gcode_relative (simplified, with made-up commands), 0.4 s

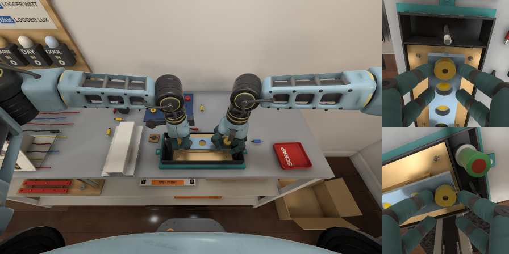R 382 -122 887, -10 4 -99, -32 -95 0, 28, tips 19 -22 131, 19 22 131, -19 21 131, -19 -21 131. L 400 28 887, 1 -10 -99, 100 5 1, 28, tips 19 22 131, 19 -22 131, -19 -21 131, -19 21 131. Base. Head 0 55. Camera 126 0 1363, 57 0 -82, 0 -100 0

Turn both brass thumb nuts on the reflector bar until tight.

T1 G91 G1 X0.2 Y-0.4 Z0.0 A0.0 B0.1 C-0.8 S24.9
T1 M100 (thumb) -0.9 3.3 -0.1
T1 M100 (index) 0.0 -2.7 0.0
T1 M100 (middle) 0.0 -1.7 0.1
T1 M100 (ring) 0.0 2.2 0.1
T2 G91 G1 X-0.5 Y-0.1 Z0.2 A0.0 B0.3 C-1.0 S25.5
T2 M100 (thumb) 0.0 -1.6 0.0
T2 M100 (index) 0.0 2.9 0.0
T2 M100 (middle) 0.0 1.6 0.0
T2 M100 (ring) 0.0 -2.6 0.0
